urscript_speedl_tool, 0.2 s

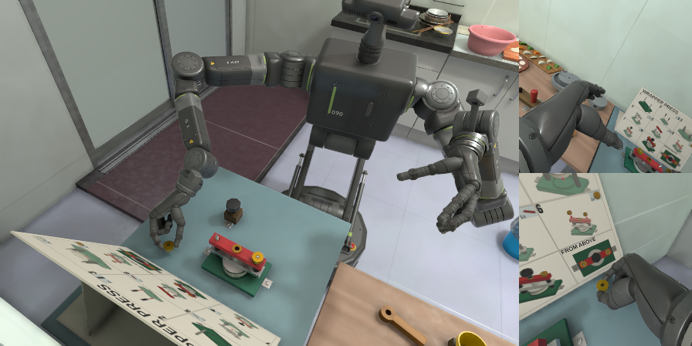R -192 697 429, 14 75 -64, -98 0 -21, 10, tips 15 29 124, 16 65 125, 7 44 70, -10 40 61, -21 40 55. L 328 420 375, -87 40 -27, -26 9 96, 96, tips 15 12 123, 21 -106 124, 4 -106 125, -13 -107 122, -28 -104 102. Camera 1515, 4 71 71, 100 -6 0

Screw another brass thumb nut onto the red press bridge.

speedl(in_tool([0.099, -0.078, -0.072, 0.40, 0.00, -0.46]), a=5) # right
rq_move(255) # right
set_thumb([0.000, 0.000, 0.000]) # right
set_index([0.000, 0.000, 0.000]) # right
set_middle([0.000, 0.000, -0.008]) # right
set_ring([0.000, -0.001, -0.007]) # right
set_little([0.000, 0.000, -0.008]) # right
speedl(in_tool([0.000, 0.000, 0.000, 0.00, 0.00, 0.00]), a=5) # left
rq_move(0) # left
set_thumb([0.000, 0.000, 0.000]) # left
set_index([0.000, 0.000, 0.000]) # left
set_middle([0.000, 0.000, 0.000]) # left
set_ring([0.000, 0.000, 0.000]) # left
set_little([0.000, 0.000, 0.000]) # left
